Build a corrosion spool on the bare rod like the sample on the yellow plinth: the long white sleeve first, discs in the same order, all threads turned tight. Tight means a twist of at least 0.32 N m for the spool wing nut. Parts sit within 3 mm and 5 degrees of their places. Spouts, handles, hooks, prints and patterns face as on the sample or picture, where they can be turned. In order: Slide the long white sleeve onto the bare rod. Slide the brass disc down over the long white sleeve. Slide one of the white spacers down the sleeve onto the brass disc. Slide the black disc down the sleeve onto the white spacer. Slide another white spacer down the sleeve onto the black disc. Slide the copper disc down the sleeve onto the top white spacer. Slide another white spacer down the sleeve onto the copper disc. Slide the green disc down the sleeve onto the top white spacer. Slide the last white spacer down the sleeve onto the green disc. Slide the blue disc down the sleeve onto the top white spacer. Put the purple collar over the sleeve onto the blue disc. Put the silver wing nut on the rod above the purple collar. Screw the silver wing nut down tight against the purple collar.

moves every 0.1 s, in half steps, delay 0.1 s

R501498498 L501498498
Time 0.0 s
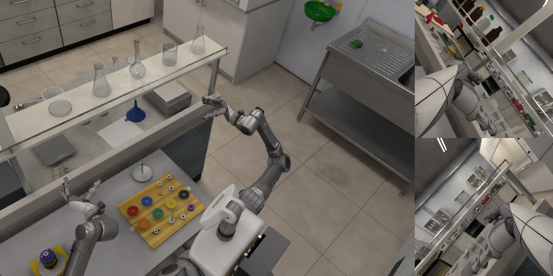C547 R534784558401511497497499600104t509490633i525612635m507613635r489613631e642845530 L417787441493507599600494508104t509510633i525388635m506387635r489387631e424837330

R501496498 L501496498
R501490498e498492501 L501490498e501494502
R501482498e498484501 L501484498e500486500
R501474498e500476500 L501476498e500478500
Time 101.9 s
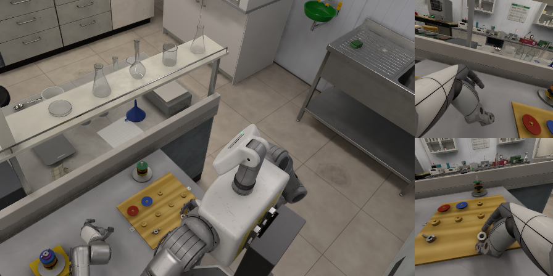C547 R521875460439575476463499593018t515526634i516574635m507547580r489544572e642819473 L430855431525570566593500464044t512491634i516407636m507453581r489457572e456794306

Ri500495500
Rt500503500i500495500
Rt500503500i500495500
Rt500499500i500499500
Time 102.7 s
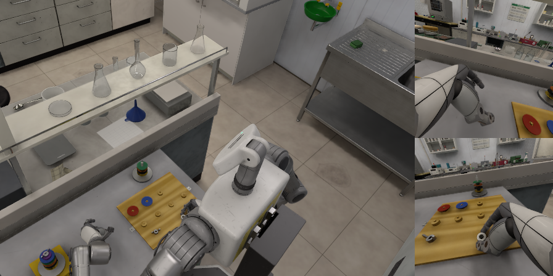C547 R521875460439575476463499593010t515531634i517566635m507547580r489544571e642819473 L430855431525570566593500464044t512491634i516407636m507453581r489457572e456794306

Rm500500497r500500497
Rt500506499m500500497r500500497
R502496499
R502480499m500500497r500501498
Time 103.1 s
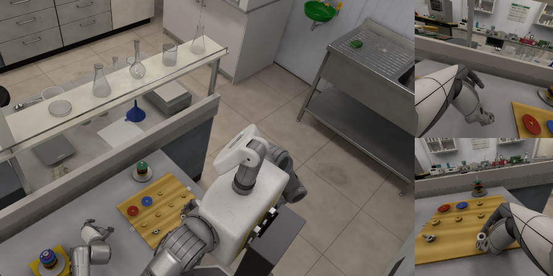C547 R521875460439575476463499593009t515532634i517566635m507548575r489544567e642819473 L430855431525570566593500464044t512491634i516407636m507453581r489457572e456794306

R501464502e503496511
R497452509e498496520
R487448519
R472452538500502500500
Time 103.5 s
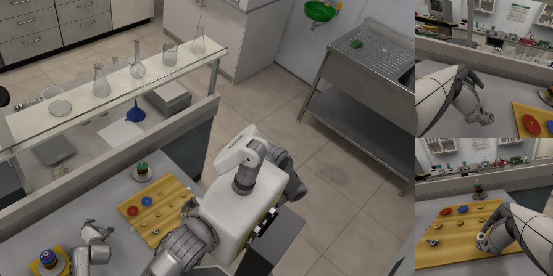C547 R521870460439575476463499593009t515532634i517566635m507548572r489545564e643819475 L430855431525570566593500464044t512491634i516407636m507453581r489457572e456794306

R458458554500504500500e461510539
R447462566500506500500e449512547
R441466576500510500500e442514544
R439468577500512500500e437514540
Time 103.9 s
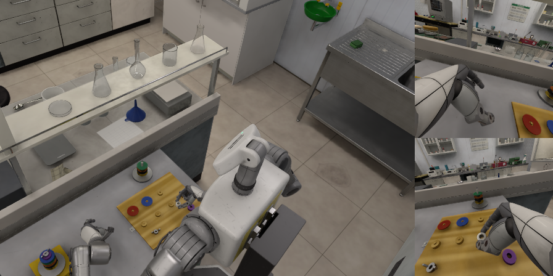C547 R512859471438575477465500594009t515532634i517566635m507548572r489545564e636820482 L430855431525570566593500464044t512491634i516407636m507453581r489457572e456794306

R439468577500514500500e434514537
R439468577500516500500e433512533
R439468577500516500500e429512529
R439468577502516499500e428510530
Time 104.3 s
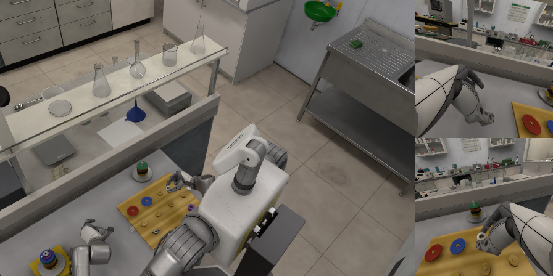C547 R498853488437575483474501597009t515532634i517566635m507548572r489545564e622823491 L430854431525570566593500464044t512491634i516407636m507453581r489457572e456794306

R440470579502516499500e426506531
R440474579502514499500e426500533
R439478577500512500500e429494534
R443482574501510502500e436492532
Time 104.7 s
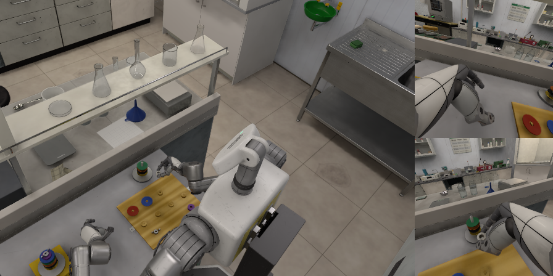C547 R485847505435576490485500599009t515532634i517566635m507548572r489545564e607824497 L430855431525570566593500464044t512491634i516407636m507453581r489457572e456794306

R451488567501508502500e444490529
R463494551
R475498535502504499500
R489500518
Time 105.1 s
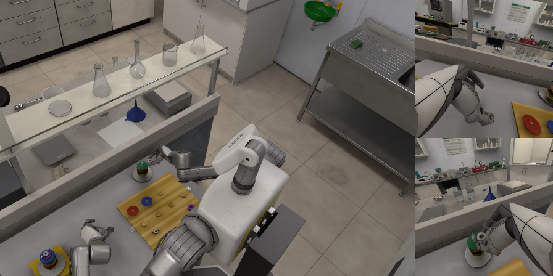C547 R473845519435575493490501599009t515532634i517566635m507548572r489545564e596822503 L430855431525570566593500464044t512491634i516407636m507453581r489457572e456794306

hold
hold
hold
R485500500498500501500
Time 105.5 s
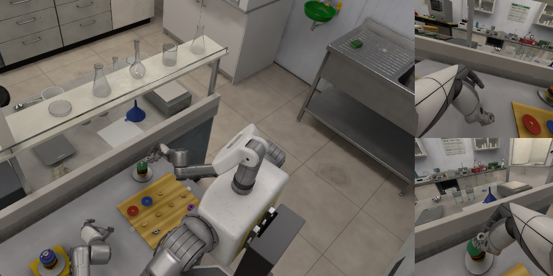C547 R471845521435576494491500600009t515532634i517566635m507548572r489545564e593822504 L430854431525570566593500464044t512491634i516407636m507453581r489457572e456794306

R470504498494500500500
R466506500494500500500
R473510500496500499500
R485512500e484498503
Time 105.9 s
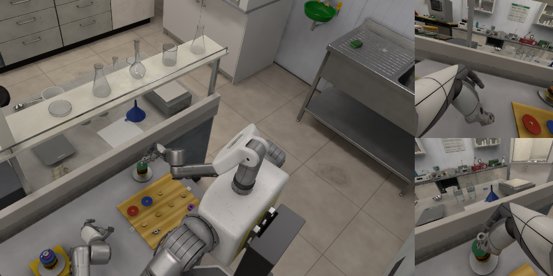C547 R466846521435576492491503600009t515532634i517566635m507548572r489545564e588822503 L430855431525570566593500464044t512491634i516407636m507453581r489457572e456794306

R498516499
R504516499
R504516501
R502518499
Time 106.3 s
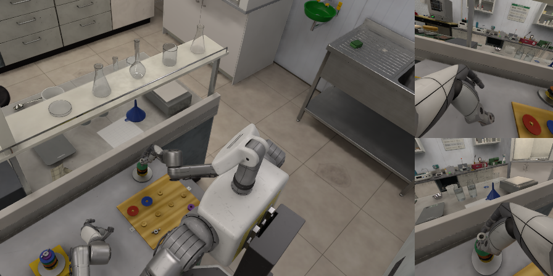C547 R464850521435576491491504600009t515532634i517566635m507548572r489545564e587822503 L430854431525570566593500464044t512491634i516407636m507453581r489457572e456794306

R502522499
R504526499
R504524499t501505498i500497499
R504514501t500502500i500499500
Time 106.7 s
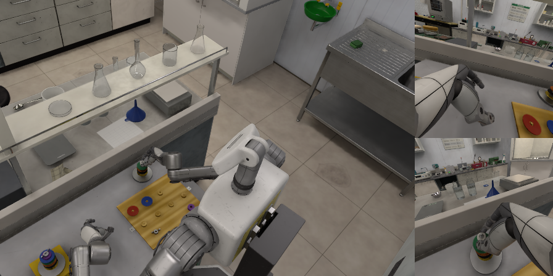C547 R464854521435576491491504600009t515532634i517566635m507548572r489545564e587823501 L430855431525570566593500464044t512491634i516407636m507453581r489457572e456794306

Rt500499500i500499500
Ri500500499
Rt500499500i500501500
Rt500499500
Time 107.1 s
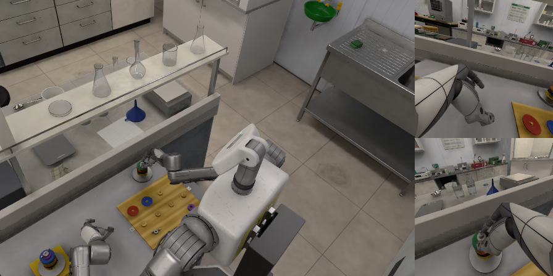C547 R464856521435576491491504600011t515530634i517567635m507548572r489545564e587824500 L430855431525570566593500464044t512491634i516407636m507453581r489457572e456794306

R502498499t500497500i500503500
Rt500497500i500504500m500500501r500500501
Rm500499503r500499504
Rm500499506r500499505
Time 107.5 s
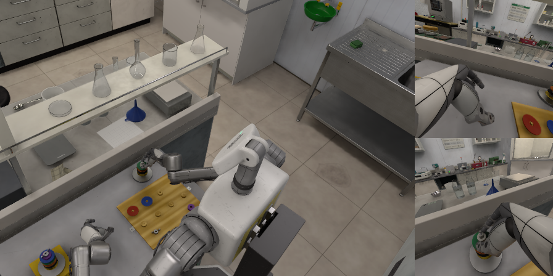C547 R464856521435576491491504600015t515528634i517571635m507548572r489545564e587824500 L430855431525570566593500464044t512491634i516407636m507453581r489457572e456794306

Rt500501500i499501500m500500506r500499505
Rm500501505
Rm500500502
Rm500500502r500500501
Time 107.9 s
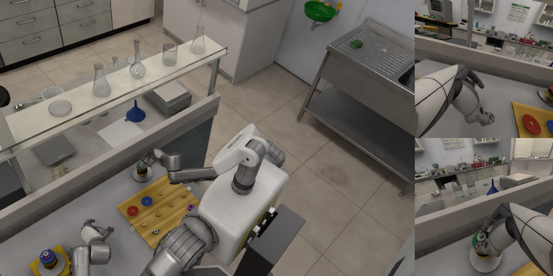C547 R464856521435576491491504600016t515528634i516573636m507547578r490543570e587824500 L430855431525570566593500464044t512491634i516407636m507453581r489457572e456794306

hold
R504496501
R515484502e510492514
R530470502t500499500i500501500
R546456494t499496500i500504500
R555454481500498500500t499492500i500508500
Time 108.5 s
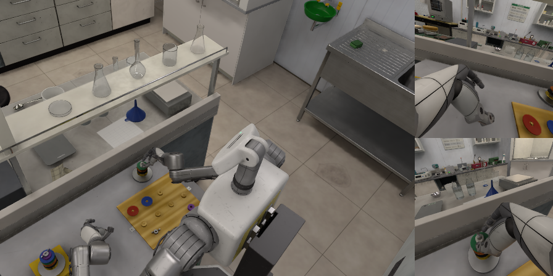C547 R467853521435576491491504600016t515528634i516573636m507547580r490543571e590823502 L430855431525570566593500464044t512491634i516407636m507453581r489457572e456794306

R547478446501496502500t498490500i500510500e540506486
R535508416501494502500t498489500i500511500e531516466
R526526398501488502500t498490500i500510500e528522454
R523532397503486503500e528520454
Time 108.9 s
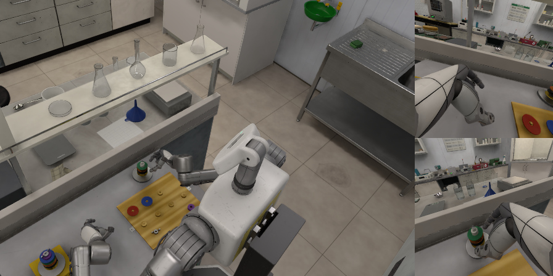C547 R476849511435575490489503599032t513517635i516585636m507547580r490543571e599824499 L430854431525570566593500464044t512491634i516407636m507453581r489457572e456794306

R521536398503484503500e526518455
R519540403501484504500e524516455
R513550417501486504500e516516457
R507558433501490502500e509514462
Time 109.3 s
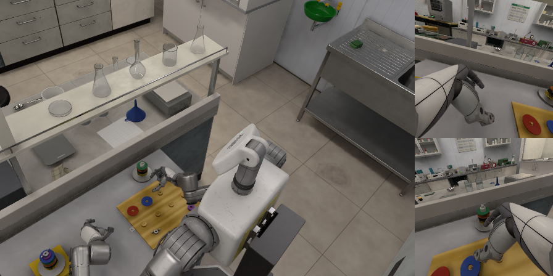C547 R480856489435574485478501598042t512511635i516591636m507547580r490543571e605828489 L430854431525570566593500464044t512491634i516407636m507453581r489457572e456794306

R501554460501494502500e501508477
R495542485
R498524499498498501500
hold
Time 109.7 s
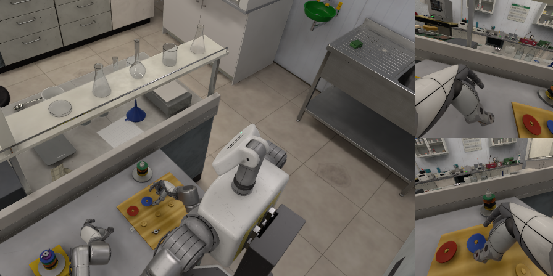C547 R480867479435574483474499596042t512511635i516591636m507547580r490543571e605830483 L430854430525570566593500464044t512491634i516407636m507453581r489457572e456794306

hold
hold
R493508498
R486516496
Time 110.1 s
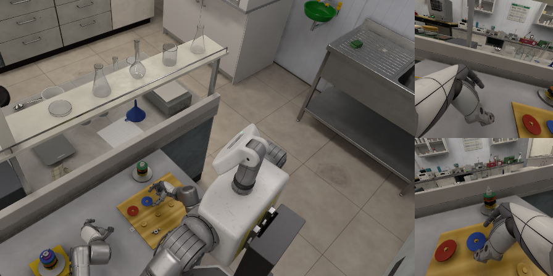C547 R480869479435573481473500596042t512511635i516591636m507547580r490543571e605830483 L430855431525570566593500464044t512491634i516407636m507453581r489457572e456794306

R484518496
R486516496
R488516495
R491514497
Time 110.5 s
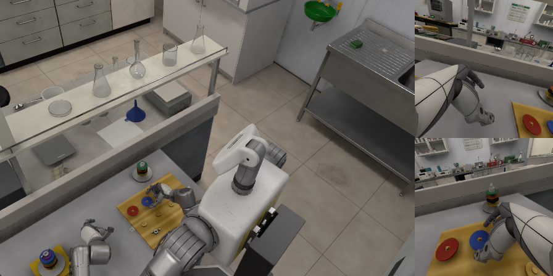C547 R477873478435573481473500596042t512511635i516591636m507547580r490543571e602832481 L430855431525570566593500464044t512491634i516407636m507453581r489457572e456794306

R495506497
R500502500
hold
R502498501t500498500i500499500
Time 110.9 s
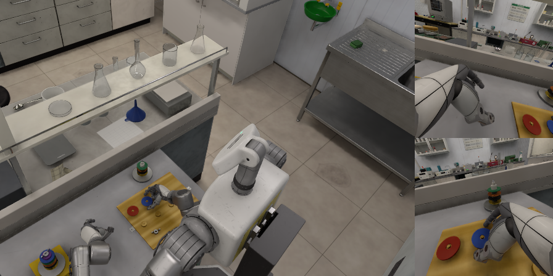C547 R475875478435573481473500596042t512511635i516591636m507547580r490543571e600832480 L430855431525570566593500464044t512491634i516407636m507453581r489457572e456794306

Rt500501500i500496500
hold
Rt500501500i500495500
Ri500495500
Ri500495500
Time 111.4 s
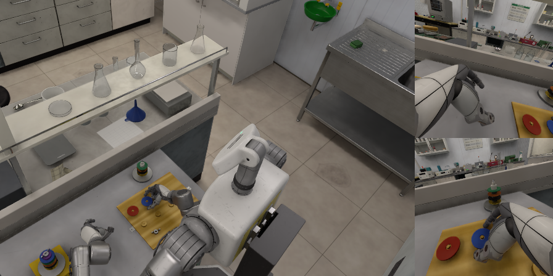C547 R475875478435574481473500596039t512511635i516587636m507547580r490543571e600832480 L430855431525570566593500464044t512491634i516407636m507453581r489457572e456794306

Ri500494500
Ri500494500
Rt500501500i500498500
Rt500502499i500500499
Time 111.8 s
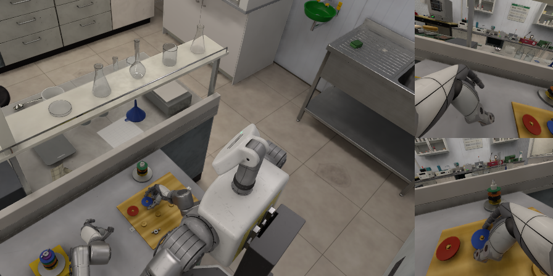C547 R475875478435574481473500596036t512511635i516581636m507547580r490543571e600832480 L430855431525570566593500464044t512491634i516407636m507453581r489457572e456794306

hold
Rt500499500
Rt500503500i501494500m500500499r500500499
Rt500505500i501493500m500500496r500500497
Rt500505500
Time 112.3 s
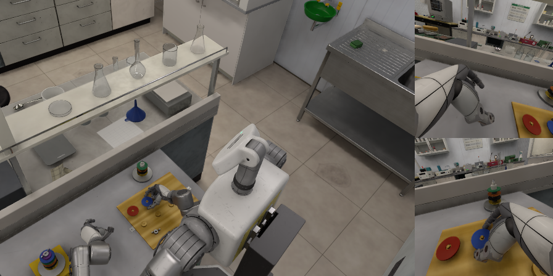C547 R475875478435574481473500596035t512512634i517580635m507547580r490543571e600832480 L430855431525570566593500464044t512491634i516407636m507453581r489457572e456794306

Rt500505500i500493499m500500496r500500497
Rt500505500m500500497r500500497
Rt500505500m500500497r500500497
Rm500500497r500501497
